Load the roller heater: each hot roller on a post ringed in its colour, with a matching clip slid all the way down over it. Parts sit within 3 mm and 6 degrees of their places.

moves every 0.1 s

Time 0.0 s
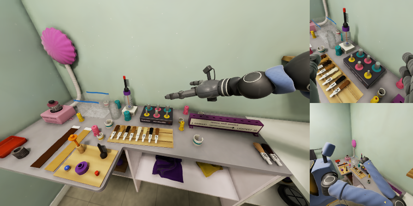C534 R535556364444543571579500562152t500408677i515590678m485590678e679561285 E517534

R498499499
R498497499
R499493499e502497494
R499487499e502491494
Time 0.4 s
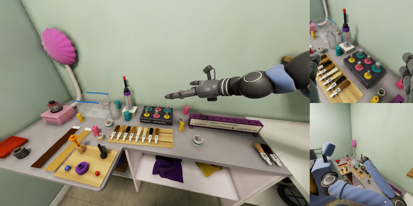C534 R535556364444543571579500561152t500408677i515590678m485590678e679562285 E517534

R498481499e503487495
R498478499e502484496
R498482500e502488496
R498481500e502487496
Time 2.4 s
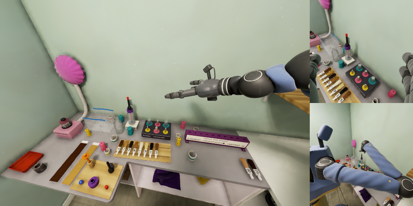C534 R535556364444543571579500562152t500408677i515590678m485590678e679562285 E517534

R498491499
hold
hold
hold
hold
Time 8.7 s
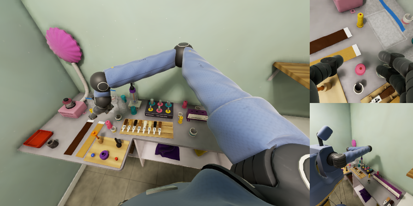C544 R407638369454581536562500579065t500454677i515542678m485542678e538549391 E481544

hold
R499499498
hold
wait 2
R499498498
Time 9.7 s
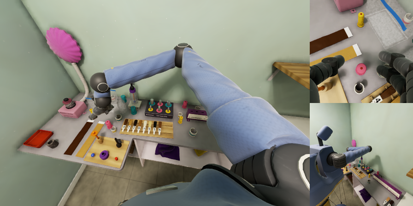C544 R407638368454581536562500579064t500455677i515542678m485542678e538549392 E481544

R499506499t500502500i500498500m500498500
R500515499t500504500i500497500m500497500
R501524499t500502500i500499500m500499500
R501529500t500506499i500495499m500495499
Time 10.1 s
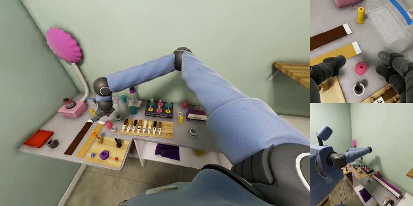C544 R407644369454581536562500579060t500458677i515541678m485540678e538554392 E481544

R501528500t500499500i500501500m500501500
R501524499t500499500i500501500m500501500
R500517498
R499510498
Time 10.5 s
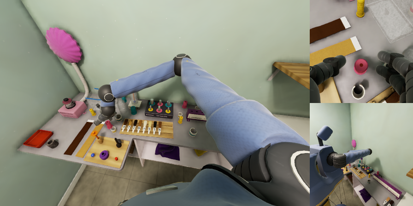C544 R407655369454581536562500579060t500458676i515540678m485540678e539562391 E481544

R499505498
hold
hold
hold
R500508499t500505500i500495500m500495500
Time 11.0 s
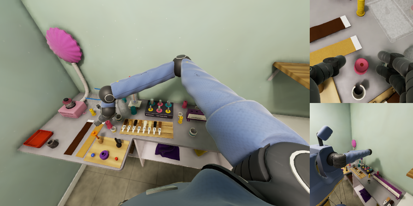C544 R407657369454581536562500579060t500458676i515541678m485541678e539563391 E481544

R499518499
R499525499t500505500
R500527499t500505500i500495500m500495500
R500523499t500505500i500495500m500495500
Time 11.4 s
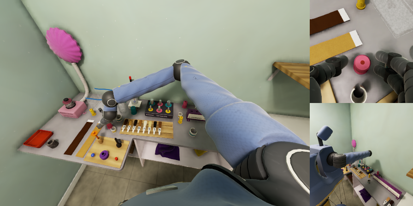C544 R407667369454581536562500579049t500464676i515536678m485536678e540571391 E481544

R500515498500500500500t500505500
R500507498t500505500i500496500m500496500
Rt500505500i500496500m500496500
Rt500505500i500496500m500496500
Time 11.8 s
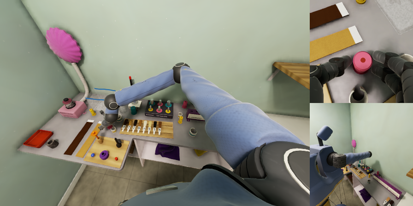C544 R407671369454581536562500579038t500470676i515530678m485530678e540574390 E481544

Rt500505500i500496500m500496500
Rt500505500i500496500m500496500
Rt500505500i500496500m500496500
Rt500501500i500499500m500499500
Rt500504498i500497499m500497499
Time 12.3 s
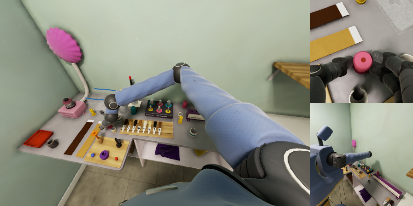C544 R407671369454581536562500579030t500474677i515527678m485527678e541574390 E481544

Rt500508497i500494498m500495498
Rt500510497i500493498m500493498
Rt500509497
Rt500509497i500493498m500493498
R499497498
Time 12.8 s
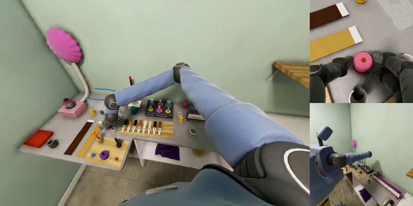C544 R407671369454581536562500579028t500475676i515526678m485526678e541574390 E481544

R500488499
R501478500500501500500
R508465503500503500500
R516457507500506499500
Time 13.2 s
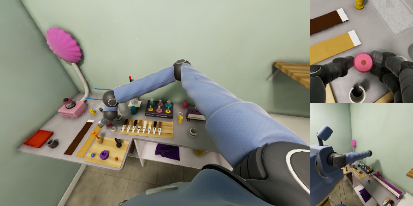C544 R408665369454581537563500578027t500476676i515525677m485526678e541568391 E481544

R527458513500508499500e516465505
R535466517500509499500
R541473520500511499500
R544478522500512499500
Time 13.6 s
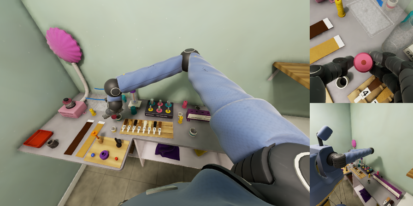C544 R423648377460581542573500569027t500476676i515525677m485526678e550555393 E481544

R546482523500512499500
R547486523500512499500e533472499
R547489523500513499500e528450496
R547489523500513499500e525450494
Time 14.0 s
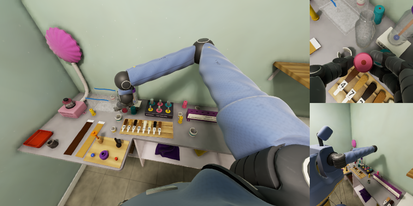C544 R441642386467581548582500557027t500476676i515525677m485526678e563540392 E481544

R547490522500514499500e526458493
R547492523500514499500e525466492
R548492524500513499500e531479492
R547493523499513499500e535491493
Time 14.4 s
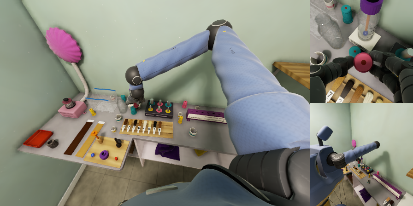C544 R465639399479582554593500537027t500476676i515525677m485526678e576525389 E481544

R548492524499513499500e532485491
R547493523500512498500e528477489
R547492523500512499500e532484488
R546491522500512499500e537495489
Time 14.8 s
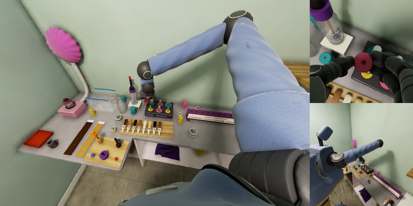C544 R486636410489582556598500519027t500476676i515525677m485526678e589518384 E481544

R547492523500511499500e541499488
R547494523500509499500
R543498521500508499500
R537502518500506499500
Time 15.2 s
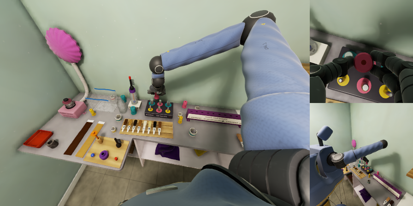C544 R506634420497583556600499505027t500476676i515525677m485526678e606519379 E481544

R523508511500504499500
R510511504
R501508500
R499501498501500500500
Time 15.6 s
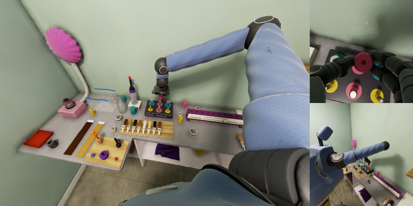C544 R512639424500583556600499502027t500476676i515525677m485526678e610522377 E481544

R499498498
R500498498
hold
R499500499497500500500e502500499
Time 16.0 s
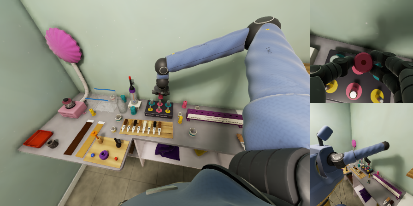C544 R513639423500582557600499502027t500476676i515525677m485526678e611522377 E481544

R498502500494500500500
R498504501492500500500
R498505501490500501500
R498504501491500501500
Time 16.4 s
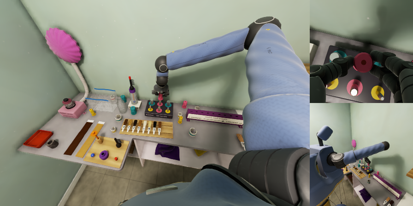C544 R512641424500588547600499502027t500476676i515525677m485526678e611523377 E481544

R498502500494500501500
R499500499497500500500
hold
hold
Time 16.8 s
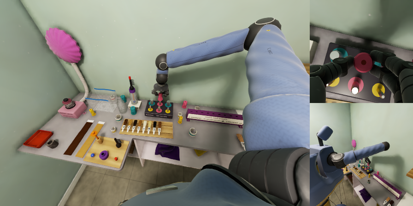C544 R512642424499591541600500502027t500476676i515525677m485526678e612523377 E481544

R499504499
R499509499
R499511499
R499510499
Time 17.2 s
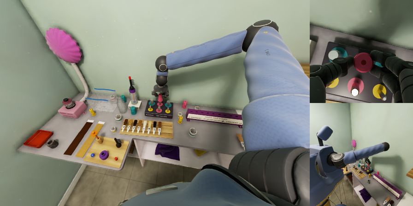C544 R512646424499591541600500502027t500476676i515525677m485526678e611525378 E481544

R499512499
R499514498
R499517498e500510502
R499518499e500510502
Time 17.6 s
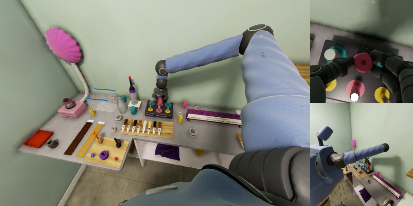C544 R512653424499591541600500502027t500476676i515525677m485526678e610529379 E481544

R499515499
R500512498
R499506498
R499500498
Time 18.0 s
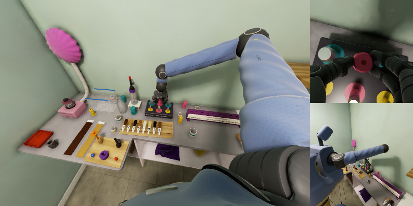C544 R512658424499591541600500502027t500476676i515525677m485526677e609532380 E481544

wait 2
Rt500506499i500495499m500494499
R499498499t500502500i500498500m500498500
Rt500499500i500501500m500501500
Rt500498500i500502500m500502500
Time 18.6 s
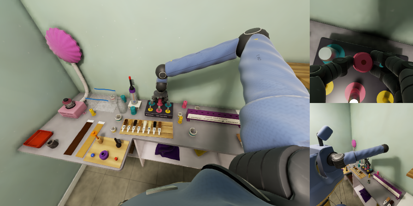C544 R512658424499591541600500502028t500475676i515526678m485526678e609532380 E481544

R499498499t500497500i500503500m500503500
R499496499t500496500i500504500m500504500
R499490498t500489500i500509500m500509500
R500483498i500507500m500507500
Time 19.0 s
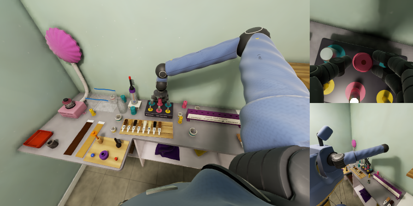C544 R512656424499591541600500502043t500467677i515533678m485533678e609531379 E481544

R503476495
R509474489
R518479479501501500500t500499500e523489487
R528486470501503500500
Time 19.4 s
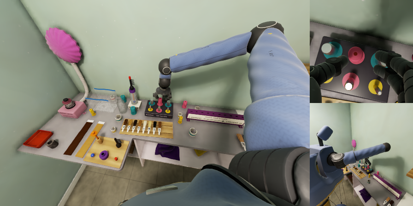C544 R518646418499591542600500501050t500463676i515536678m485536678e616526376 E481544

R533493466501503500500
R534498464501503499500
R534499463501504499500e532503482
R533499464501504499500e532504481
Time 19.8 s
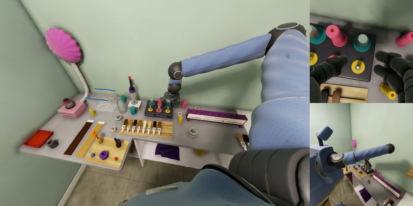C544 R531646405501590544600501497050t500463676i515536678m485536678e629526368 E481544

R534500464501504499500e531506480
R534502463502504499500e530509480
R534506464502504499500e531513479
R532511466501503499500e532517478
